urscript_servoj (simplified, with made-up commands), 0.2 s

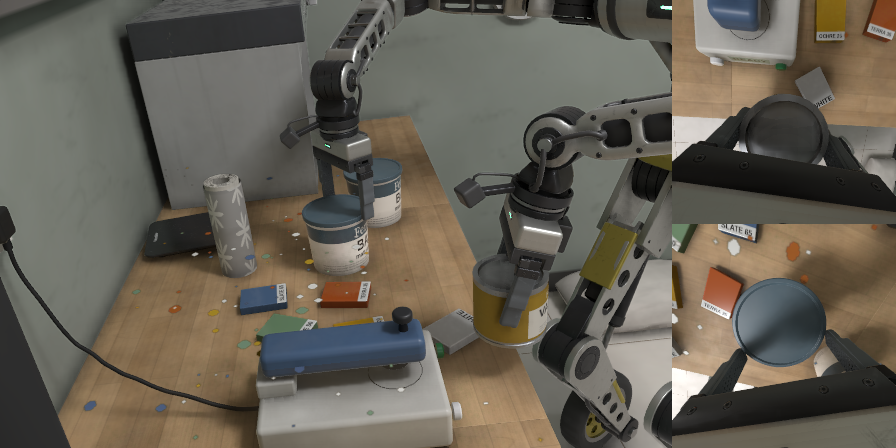R joints 103 53 -121 87 -81 70 -150, 486 -331 112, 0 0 -100, 0 -100 0, 109. L joints 91 24 -105 92 82 -62 32, 494 37 109, 20 -17 -97, -64 -77 0, 90. Torso joints 316. Camera 989 501 562, -44 -77 -45, -83 54 -11
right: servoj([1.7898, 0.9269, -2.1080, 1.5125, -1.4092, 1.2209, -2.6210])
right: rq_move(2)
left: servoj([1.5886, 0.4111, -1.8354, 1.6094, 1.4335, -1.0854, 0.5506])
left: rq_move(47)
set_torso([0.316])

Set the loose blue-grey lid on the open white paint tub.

right: servoj([1.7905, 0.9279, -2.1080, 1.5146, -1.4096, 1.2209, -2.6202])
right: rq_move(11)
left: servoj([1.5918, 0.4128, -1.8338, 1.6134, 1.4348, -1.0881, 0.5520])
left: rq_move(70)
